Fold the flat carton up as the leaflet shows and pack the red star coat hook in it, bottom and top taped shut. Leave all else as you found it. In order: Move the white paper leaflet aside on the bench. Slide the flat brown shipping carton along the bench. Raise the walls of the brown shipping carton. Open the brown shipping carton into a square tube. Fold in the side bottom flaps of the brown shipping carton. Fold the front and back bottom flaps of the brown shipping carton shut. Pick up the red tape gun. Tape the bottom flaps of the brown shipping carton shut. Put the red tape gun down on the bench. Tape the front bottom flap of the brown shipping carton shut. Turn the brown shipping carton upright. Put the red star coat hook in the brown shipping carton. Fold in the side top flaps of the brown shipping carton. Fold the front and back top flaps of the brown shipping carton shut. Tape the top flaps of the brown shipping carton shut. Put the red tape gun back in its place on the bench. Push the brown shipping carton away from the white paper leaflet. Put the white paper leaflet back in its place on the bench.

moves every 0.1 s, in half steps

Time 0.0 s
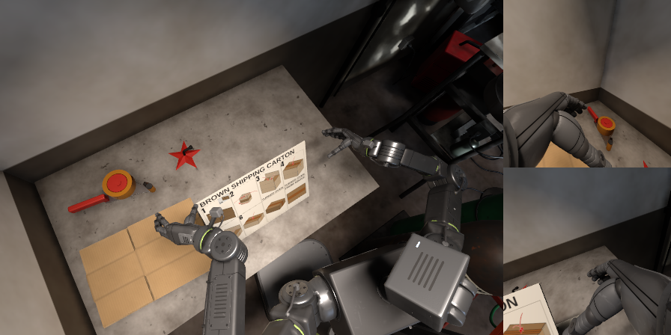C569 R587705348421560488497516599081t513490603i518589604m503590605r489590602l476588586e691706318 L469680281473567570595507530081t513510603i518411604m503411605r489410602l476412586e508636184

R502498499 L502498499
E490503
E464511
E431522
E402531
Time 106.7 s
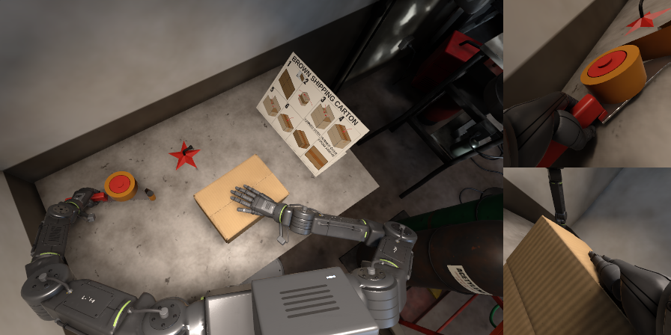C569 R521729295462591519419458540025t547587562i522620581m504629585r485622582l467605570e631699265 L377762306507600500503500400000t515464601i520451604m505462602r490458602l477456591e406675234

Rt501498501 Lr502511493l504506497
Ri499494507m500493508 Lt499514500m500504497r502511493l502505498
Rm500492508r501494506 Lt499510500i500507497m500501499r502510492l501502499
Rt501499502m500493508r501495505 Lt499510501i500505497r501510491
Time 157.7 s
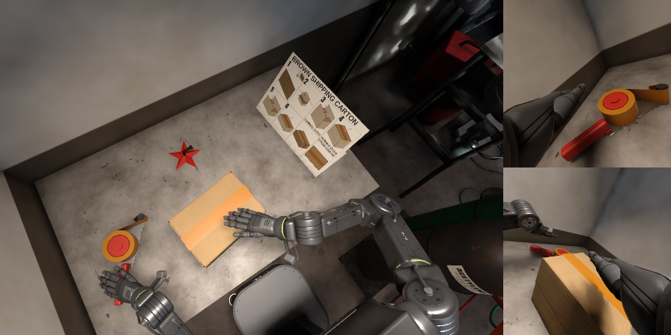C569 R519706270470593480411480541025t546587563i522621581m504629586r485622582l466603571e622697287 L429738239486594532597519487025t546413562i523379581m503371585r485379582l467398573e504725166

R532486551462500512500e563490494 L571492499541518483500e538502439
R534492552463500515500 L568492500539520482500l500498498e528496435
R536498553463500517500 L564494500539520482500e524492435
R536502553463500517500 L559494499538522481500l500498498
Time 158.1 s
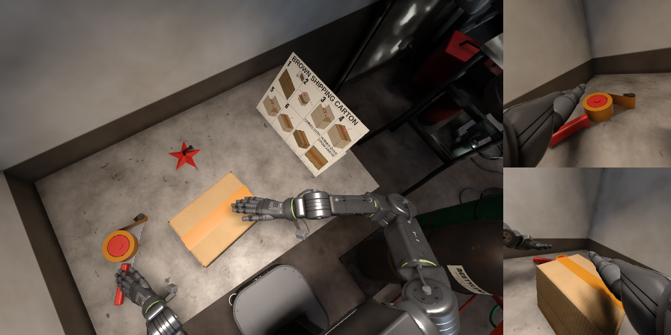C569 R525704278464584460412483545025t546587563i522621581m504629586r485622582l466603571e633695286 L441736240500584553597513480025t546413562i523379581m503371585r485379582l466397572e510725155

R535506554464500520500 L557494500538522481500l500498498
R534510552466502521500 L555496499538522481500
R533516549466504524500 L552496499538524481500
R531524545468506525500 L550496498535524482500
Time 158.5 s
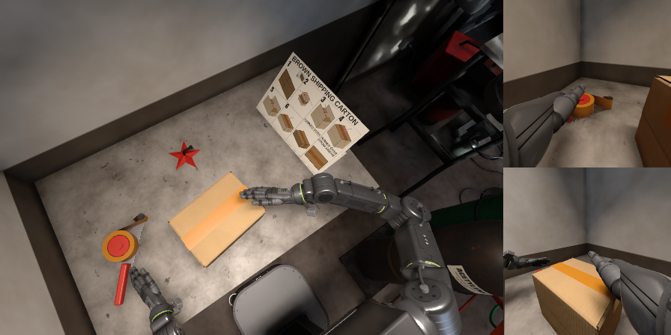C569 R529704285456571446414483548025t546587563i522621581m504629586r485622582l466603571e641694283 L450735241514572568595509472025t546413562i523379581m503371585r485379582l467396571e513722146

R528532538470508526500 L549496500535526482500
R524540534470510526500 L547498501535526482500
R519546526471510527500 L547498501535526482500
R514550518473512525500 L544496501535526482500
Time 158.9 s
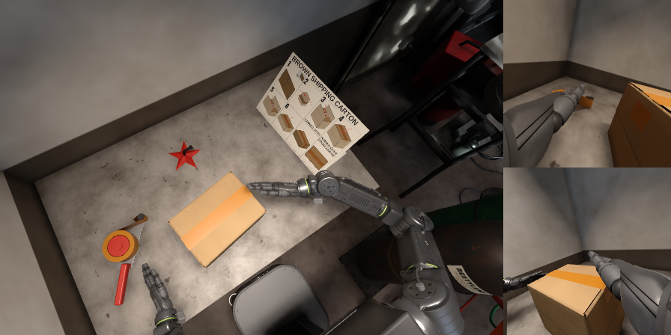C569 R534710292442551436420479556025t546587563i522621581m504629586r485622582l466603571e644699276 L460734242533553578590506457025t546413562i523379581m503371585r485379582l467396571e509717136

R511552512473514525500 L544498501535526482500
R507552507473514525500 L540502499532526482500e451466469
R507554504473516525500 L539504498532526482500e496500502
R506554501473516525500 L538500500534526483500e540532530
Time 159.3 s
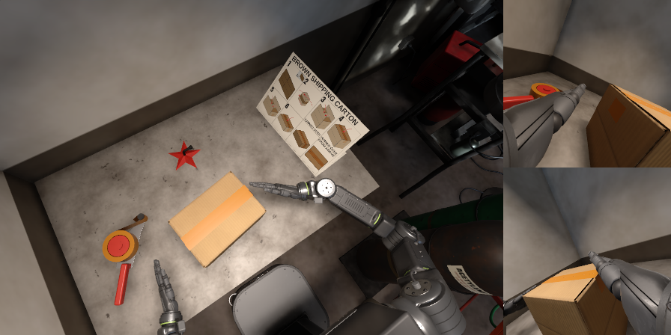C569 R535718294431531434428477565025t546587563i522621581m504629586r485622582l466603571e642709265 L467734242550534580583506445025t546413562i523379581m503371585r485379582l467396571e501712130

R506554499474518524500 L540496504537526485500e558544548
R504552498472518523500 L542494505537528485500e553542554
R504552498472518523500 L542496505537528485500e542536554
R502552497472518523500 L542496505536528484500
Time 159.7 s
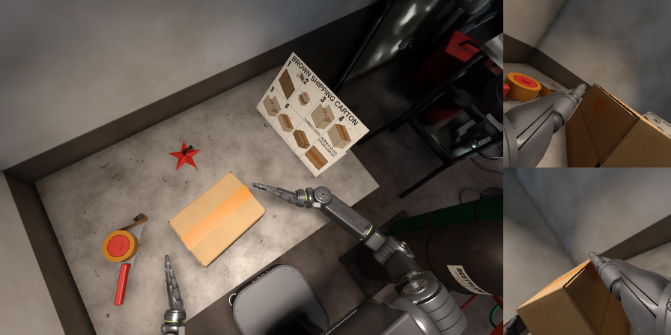C569 R535726295422510439438479576025t546587563i522621581m504629586r485622582l466603571e637717254 L475733243564513576575512435025t546413562i523379581m503371585r485379582l467396571e510719138

R502544497477516519500 L534498502529522487500
L522498502519514493500
L510498499
R501502498
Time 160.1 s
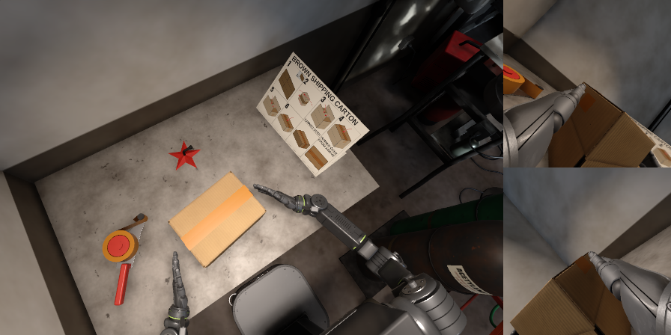C569 R535732295417498444445483582025t546587563i522621581m504629586r485622582l466603571e632721248 L479732243572500570569517430025t546413562i523379581m503371585r485379582l467396571e512722143

L501498498
hold
Li500499498
Lt509506503i499503503m500502502
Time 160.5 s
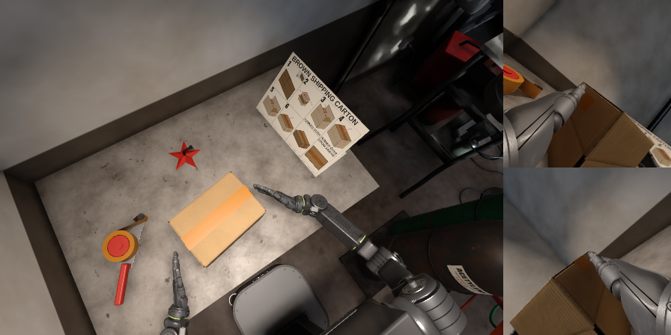C569 R535732295417498444445483582025t546587563i522621581m504629586r485622582l466603571e632721248 L479732243572499570569517429025t546413562i523379581m503371585r485379582l467396571e512722143

Lt519527517i498512512m500510509r501504505l500500501
Lt513553533i496520518m500523516r502513512l503505506
Lt484573539i496527519m500527515r503519515l506511511
Lt452576527m500527511r503526515l508512512
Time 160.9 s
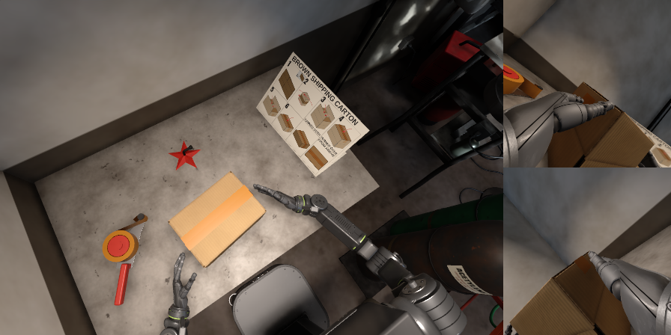C569 R535732295417498444445483582025t546587563i522621581m504629586r485622582l466603571e632721248 L479732243572499570569517429059t555471599i518402600m503396602r488393595l471403578e512722143

Lt456552512i499513506l506509508
Lt469528499m500511502r501512505
Li500502501m500505501l502504503
Lt494504498
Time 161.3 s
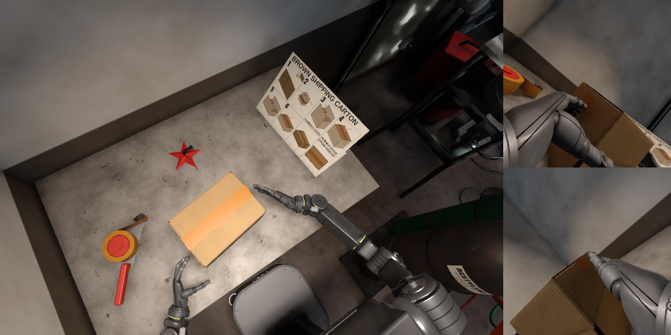C569 R535732295417498444445483582025t546587563i522621581m504629586r485622582l466603571e632721248 L479732243572499570569517429081t515510603i518410604m503410605r489409602l475410585e512722143

hold
Lt498501500
R501496498 L498500499499500502500t499493502i500503501m500503500r500503500l501502501
R501478498511494497500 L473502498490502508500t499489502i500508501m500508500r500508500l501506503
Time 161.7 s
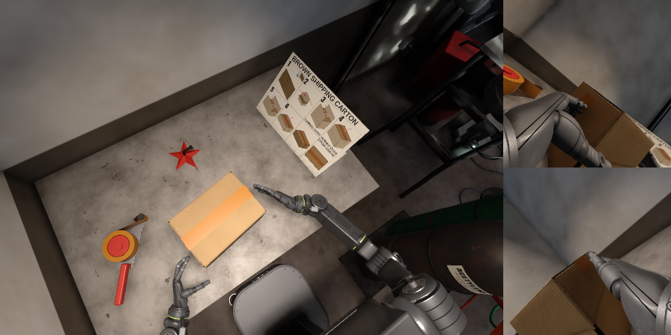C569 R535732295417498444445483582025t546587563i522621581m504629586r485622582l466603571e632721248 L479732243572500570569517429081t513508604i518412605m503412605r489411602l476413586e512722143

R498456499523486493500 L444506496479506518500t500490501i500511501m500512500r500512500l501509504
R498438499533480488500 L420510493468508525500i500511500m500512500r500511500
R497430501537478485500 L410512493464506527500t500496500i500505500m500505500r500505500l500505503
R498428496538478484500e533454572 L412512495461504525500i500501500r500503500l500503502
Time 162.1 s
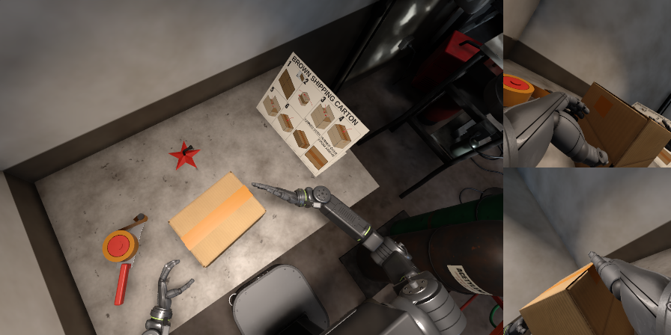C569 R535723295424514436435473571025t546587563i522621581m504629586r485622582l466603571e636718255 L466735242573521565564513424063t513499604i518424605m503423605r489423602l477421590e499718142

R497428493539478482500 L416510495461500525500t500487501i500506501m500503500
R494430487539478479500 L419510494459498524500t500496500i500502500m500501500
R489432479537480478500 L424510493459496524500t500490500i500506500m500503500
R482440468536484476500 L428510495459492524500t500505499i500498499m500500499
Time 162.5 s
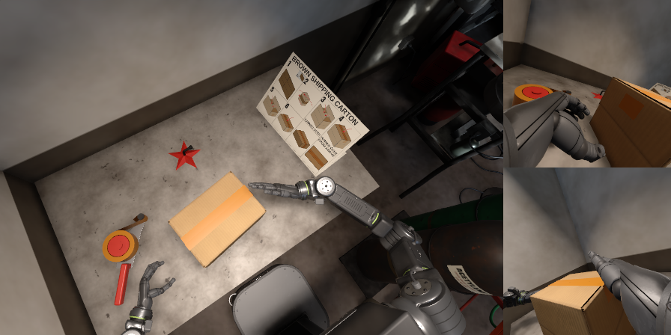C569 R533712292435537433424467556025t546587563i522621581m504629586r485622582l466603571e641709267 L453738241568545558563503422051t513490605i518428606m503425605r489424602l477424591e485710141

R477450457536486476500 L430508494459490524500m500500499e425440491
R473462448537490474500 L435508495461488525500m500499500e430438494
R472470443537492474500 L438506494462486523500t500503500
R470478439539496475500 L441506496464484524500
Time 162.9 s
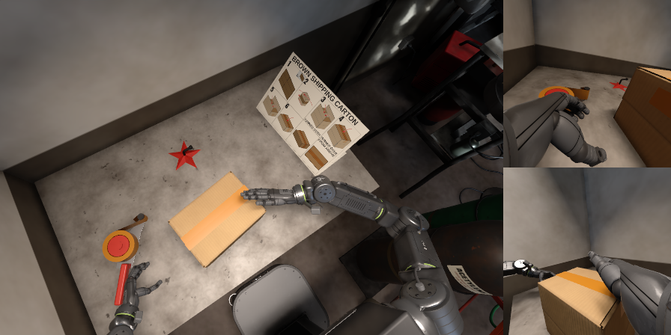C569 R529707284447560440416469544025t546587563i522621581m504629586r485622582l466603571e642700277 L441740240558565549568495427059t513497604i518425605m503424605r489424602l477424591e473700140

R470486439539498475500 L444506496464482524500
R470492439539500475500 L447506498464482527500
R470496439541502476500 L450504497464482527500
R471498440541506479500 L452504498466482528500
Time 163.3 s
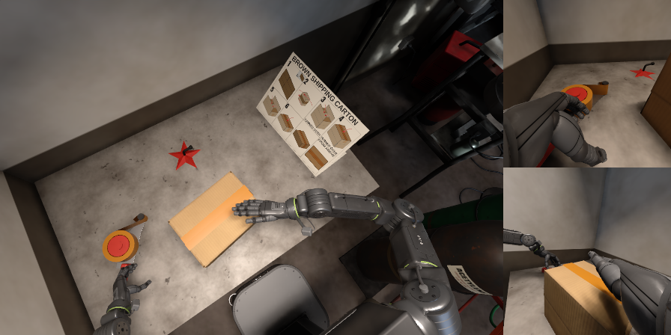C569 R524706274457579456411473537025t546587563i522621581m504629586r485622582l466603571e637697282 L431742240542582539576491436060t513497604i518425605m503424605r489424602l477424591e466693142

R472502443541508479500 L452506498467482527500
R473508445542510481500 L453506499467482527500
R474516451544510482500 L455506500468482529500
R479526459543510484500 L456506499468482529500
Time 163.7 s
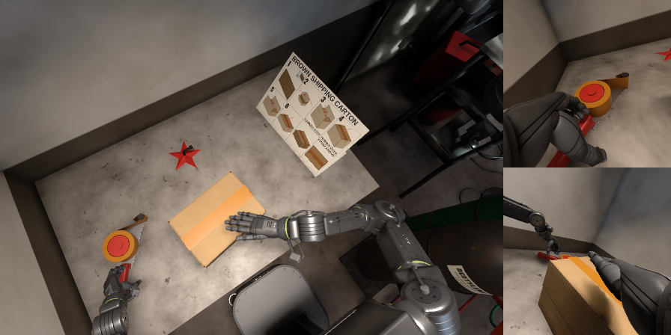C569 R519709266465591479410474535025t546587563i522621581m504629586r485622582l466603571e626702282 L423744239525593526584492446060t513497604i518425605m503424605r489424602l477424591e463692146

R485536467544510485500 L456506499468482532500
R492546479544510485500 L458506500467482531500
R498552485543508487500 L461506502469482530500
R501560491531506491500 L471504501477486521500
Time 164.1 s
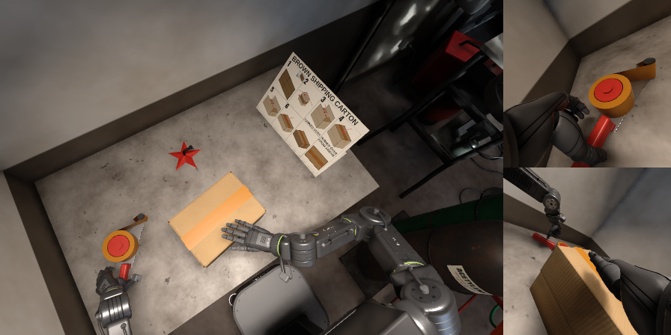C569 R518717263472596505410473534025t546587563i522621581m504629586r485622582l466603571e618707278 L415745239507599510590498456060t513497604i518425605m503424605r489424602l477424591e463695153

R503568495518502494500e507518481 L486502500487492513500
R504572498e519514481
R503566499503500499500e519512484
R503548499
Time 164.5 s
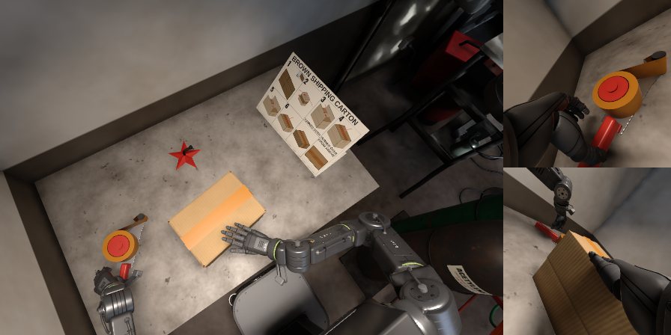C569 R518727263473596510410471533028t546587563i522623579m503632582r485624579l466603571e620710275 L413746239503600506591500458060t513497604i518425605m503424605r489424602l477424591e463696156

Ri500499501r500499500
Ri501498502m500495506r500497504
hold
Ri501497504r501495507
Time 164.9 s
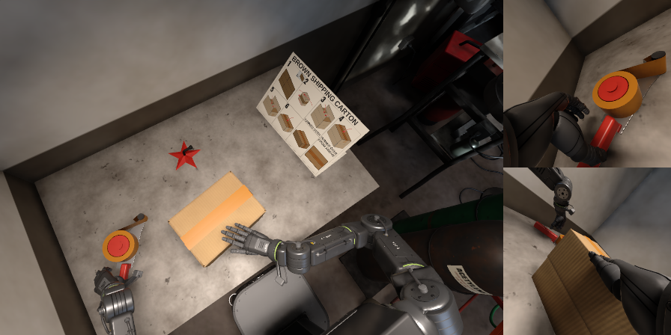C569 R518728263471595512411469533029t546587563i522624576m503634579r485626577l466604570e622710273 L413746239503600506591500458060t513497604i518425605m503424605r489424602l477424591e463696156

Ri501496505m501492509r501496506
Rr501495506 L502514501t500495500i500507500m500505500r500505500l500505500
Ri502495505m501491510r501495506 L500546500t500489500i500512500m500511500r500510500l500510500
Ri502495505m501491511r501495506 L500572500t500488500i500512500m500512500r500512500l500511500
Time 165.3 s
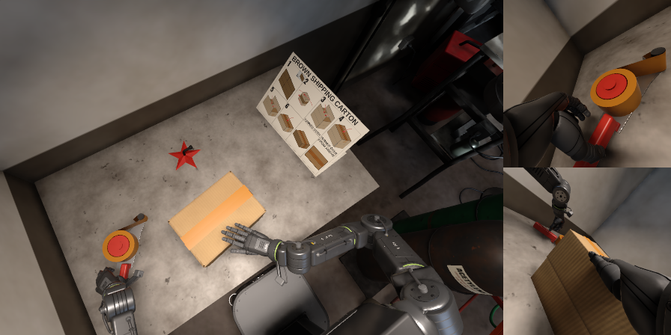C569 R517728263470595512411468532028t546587563i522623578m504632581r485624579l466604571e622710273 L413750239503600506591500458046t513490605i518433605m503431605r489430602l478432593e463697157

Ri501495505m501491511r501494507 L500582500t500495500i500505500m500505500r500505500
Ri501494505m501491511r500494507 L502572501t500497500i500503500m500505500r500505500l499500499
Ri501494505r500493507l500499501 L502556501t500501500i500500501m500501500l499500500
Ri501495504m500490510r500494505 L503536499t500493499i500504500m500502500
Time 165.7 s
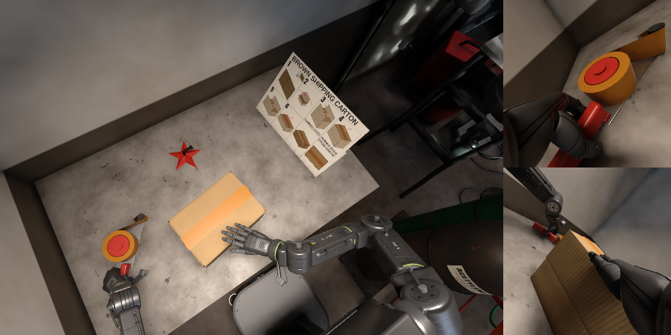C569 R517728263470595512411467532027t546587563i523622578m504632582r485623580l466603572e622710273 L413762239503600506591499458037t513486605i518437605m503437605r489437602l477435592e466702160

Ri501496503m500491510r500493506 Lt500499500i500501500m500501500l500501500
Ri501495504m500490511r500494505 Lt500495499i500503499m500502499
Ri501495505m500489512 Lt500501500i500499500m500501500
Rm500488513r500494505
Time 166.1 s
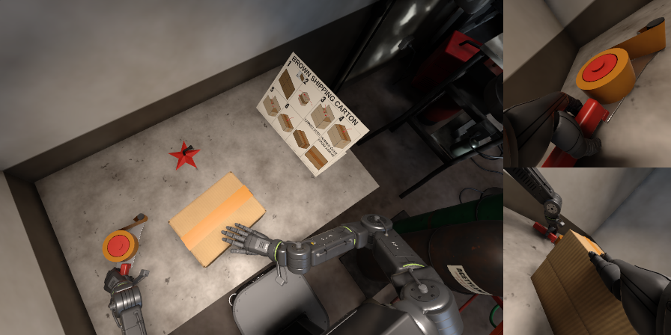C569 R517728263470595512411468532027t546587563i523622577m504632582r485624579l466603571e622710273 L413763239503600506591500458031t513482604i518439605m503438604r489437602l477436592e467702161

Ri500494507 L502502501m500500501
Rm500487514r500493506
Ri500494508m500486514r500493507
Rm500485515 Lt500499500i500502500m500501501r500503500l500503500
Ri500493508m500484515r500493508 Lt500496500i500505500m500504501r500505500l500505500
Lr500506500l500505500
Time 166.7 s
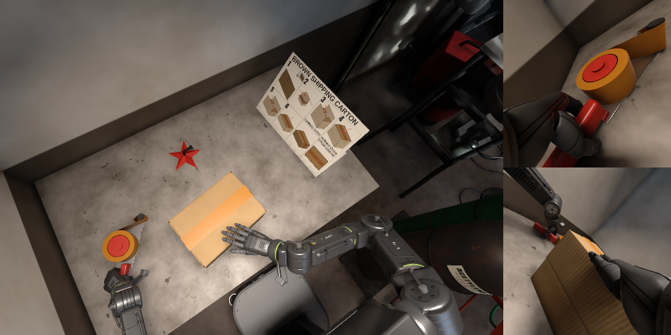C569 R517728263470594512411467532027t546587563i523622579m504631583r485622580l466603572e622710273 L413763239502600506591500458029t513482604i518441605m503439605r489440602l477439592e467702161

Rm500484515r500493508 Lt500496500i500505500m500505500r500506500l500505500
Ri500493508r500493508 Lt500497500i500505500m500505500r500506500l500505500
Ri500493508m501484515r500493508 Lt500497500i500505500m500505500r500506500l500505500
Rr500492509 Lt500501500i500505500m500504500r500506500l500505500
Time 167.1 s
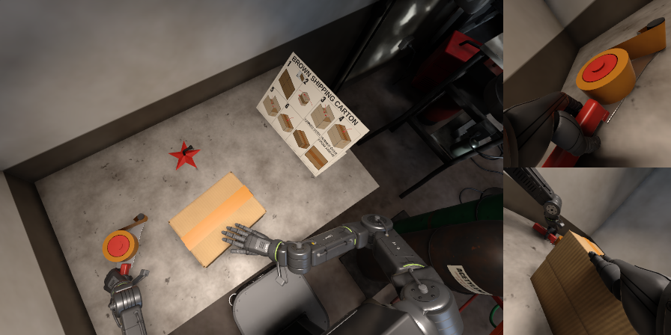C569 R517728263469594512411467532026t546587563i523621580m504630584r485622581l466603572e622710273 L413763239503600506591500458022t513479604i518446606m504445605r489448602l477445592e467702161

Ri500493509m501483516r500491510 Li500499500m500504501r500506500l500505500
Ri500492509r500492508 L503502499i500499499m500504500r500506500l500505500
Rm500483516r500493508 Lm500504500r500506500l500505500
Ri500491509m500482516 Lm500504500r500506500l500505500
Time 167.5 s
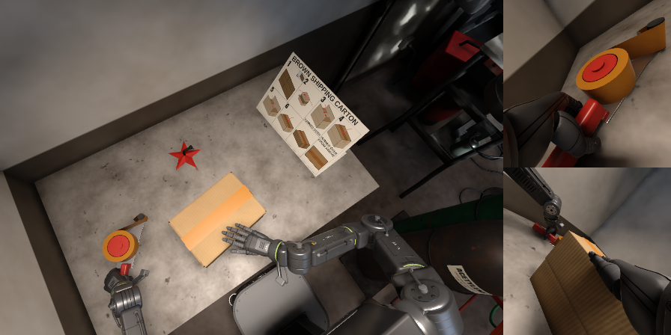C569 R517728263469594512411467532026t546587563i523621581m504630585r485622582l466603572e622710273 L413763239503600506591500458021t513481604i518445605m504449605r489455603l476451592e467702161

Li500499500m500504500l500505500
Ri500492508 Lm500504501l501504500
Rr500493507 Li500499501m500504501
hold
Ri500494507 Lt500498500m500501500r500498500
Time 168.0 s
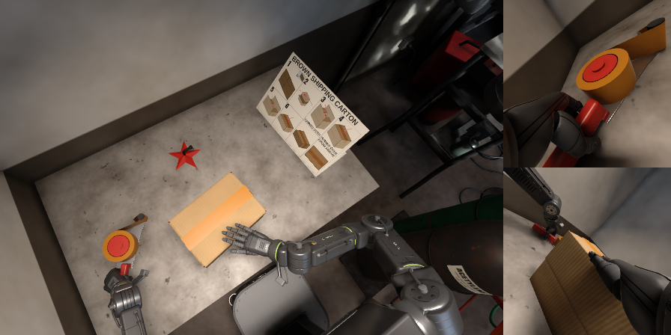C569 R517727263469594512411466532025t546587563i523621581m504629585r485621582l466603572e622710273 L413763239503600506591500458020t513481604i518443606m504454605r489458603l477456592e467702161

Rr500494506 Lt501487498i500506499m500502499r501496499l500496500
Ri500494506m501482515 Lt502475492i499512496m500505497
Ri499493507 Lt503468487i499516494m500507496
Ri499492507r501494506 Lt502474488i499515494m500507496
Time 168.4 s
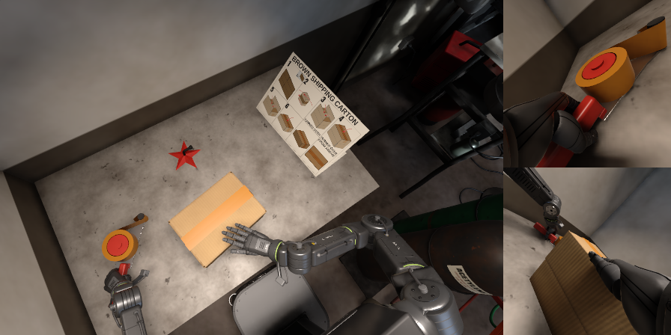C569 R517727263469594512411466532025t546587563i522620582m504629585r485621582l466603572e622710273 L413763239503600506591500458001t514466601i517448604m503458603r490454602l477452592e467702161

Ri500494506m501482515 Lt501482492i500517493m501506498r500502500l500502500
Lt499489496i500516494
Ri500494505 Lt499488495i500516494r500503500
Ri500494505 Lt499486494m500504499r500503500l500502500
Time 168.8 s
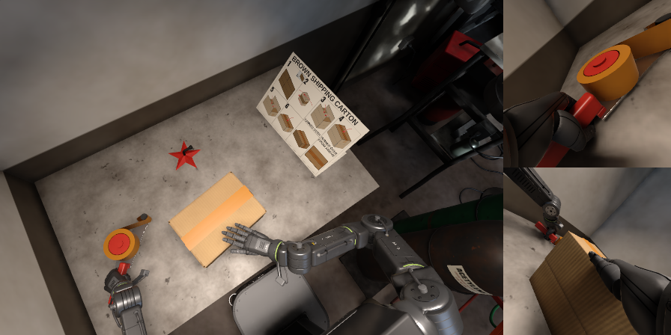C569 R517727263468594512412466532024t546587563i523620582m504628586r485621583l466603572e622710273 L413763239503600506591500458000t515463600i518452603m505462602r490456602l477454592e467703161

Ri500494504r501495505 Lt500484493i499514495l500502500
Ri500495503 Lm500505498
Ri500496503r500495504
Ri499495503r500495505 L501498503
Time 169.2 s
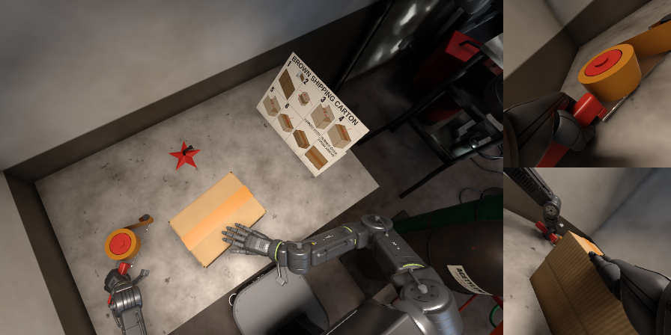C569 R517728263469594512411466532025t546587563i523620581m504629585r485621582l466603572e622710273 L413763239503600506591500458000t515464601i517452603m506462603r490458602l477456592e467703161

Ri500497502 Lt499484493m499506496
Rr501494506
Ri499496505
Ri499495506m500481517r500494506
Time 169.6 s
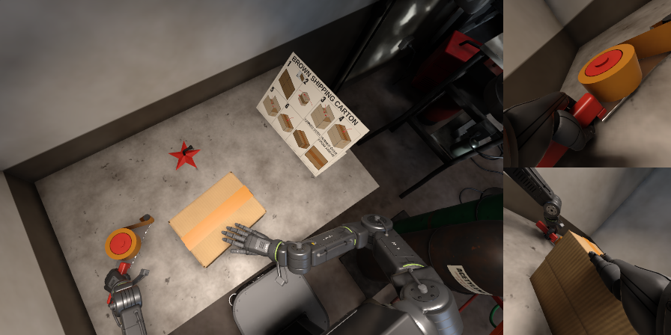C569 R517728263469594512411467532025t546587563i523620580m504630584r486622581l466603572e622710273 L413763239503600506591500458000t513463601i516452603m503463601r490458602l477456592e467703161

Rr500494507
Ri499495506
Rm500480517 Lt499509500i501512494m501503496r501507496l504504497
Lt499514500m501504495r502511493l506509495
Ri500496505 Lt499515500m501504496r502511493l505509495
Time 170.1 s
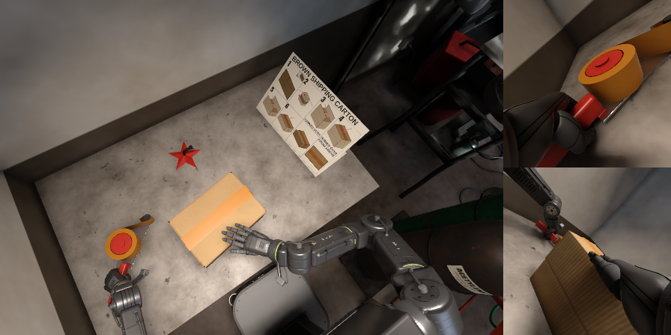C569 R517728263469594512411467532025t546587563i522621580m504630585r485622582l466603572e622710273 L413763239503600506591500458000t514470601i517458601m504466598r490464598l480460589e467703161

Lt498513500i500507496r502510492l504509494
Ri500495506m500480517 Lt498511501i499505497r502510491l504508494
Ri499494507r501494506 Lt498507502i499506497r501509491l504508493
Rm501479517 Lt500496502i499505497r501507492l504508493
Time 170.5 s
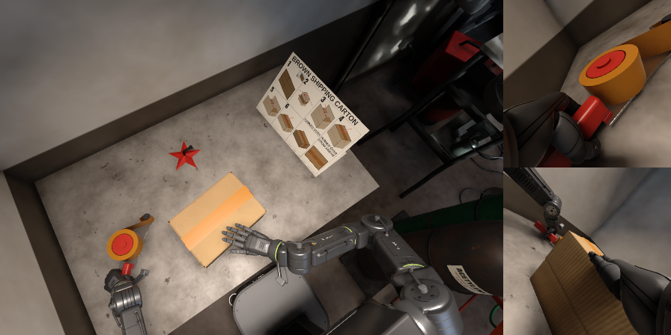C569 R517728263469594512411466532025t546587563i522621581m503629585r485622582l466603572e622710273 L413763239503600506591500458006t512485602i517466596m504468597r493476588l483470583e467703161

Lt501486501r500506492l502508493
Ri500494506m501479517 Lr500506491l503507492
Li499503498r500507490l503507492
Lt500488499i498505496r500507490
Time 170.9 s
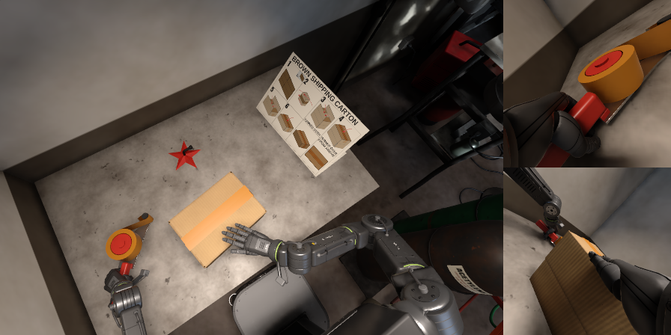C569 R517727263469594512411466532025t546587563i523620581m504629585r485621582l466603572e622710273 L413763239503600506591500458000t513477604i516468595m504468597r493483579l484476577e467702161

Rm500479517 Lt498498499i498506494r500501495l504502497
Rr500495505 Lt498500500i497507493r500499499l503503496
L500500500
hold
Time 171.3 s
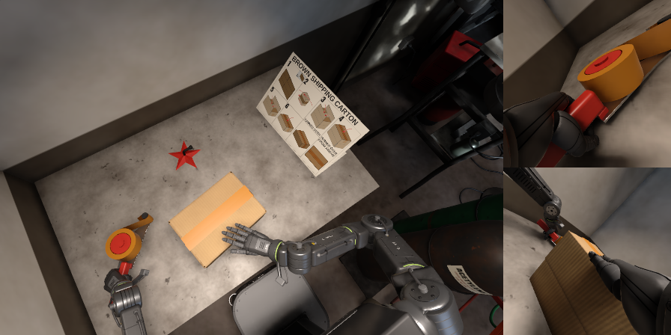C569 R517727263469594512411466532025t546587563i523620581m504629585r485621582l466603572e622710273 L413763239503600506591500458000t512478604i515472591m504468597r493484575l484479574e467702161

Li497505495r500500499
Li501500498m500503496r500496501l502495502
Lm500509491r500497499l502495501
Lm500509491r500498498
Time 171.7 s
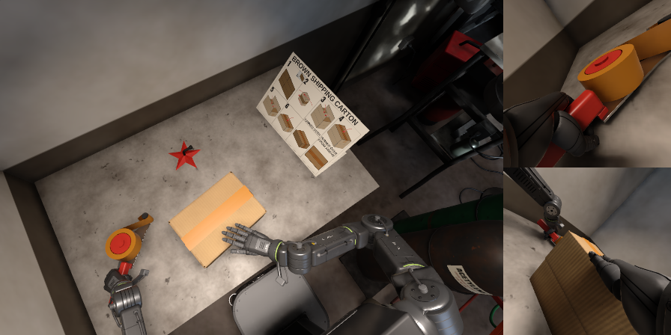C569 R517727263469594512411466532025t546587563i523620581m504629585r485621582l466603572e622710273 L413763239503600506591500458000t512478604i516471590m504472592r494481575l484476574e467702161

Rr500496505 Li500501498m500507491r500500496
Lr500500495
Lm500504493
Rr501495505 Li501500499m500504494r500500496
